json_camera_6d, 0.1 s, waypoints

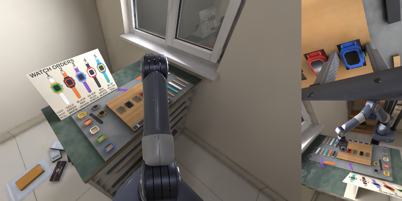R -7 -90 953, -1 69 72, 69 -51 50, 52. Base. Head -43 46. Camera 1530, 0 -69 -72
{"arm": {"position": [-0.007, -0.090, 0.953], "rotation": [-0.719, -0.507, 0.475, 0.694, -0.515, 0.503], "gripper": 0.052}, "base": [0.000, 0.000, 0.000], "head": [-0.759, 0.808]}

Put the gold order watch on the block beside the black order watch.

{"arm": {"position": [-0.014, -0.099, 0.938], "rotation": [-0.711, -0.509, 0.485, 0.703, -0.506, 0.499], "gripper": 0.056}, "base": [0.000, 0.000, 0.000], "head": [-0.759, 0.808]}
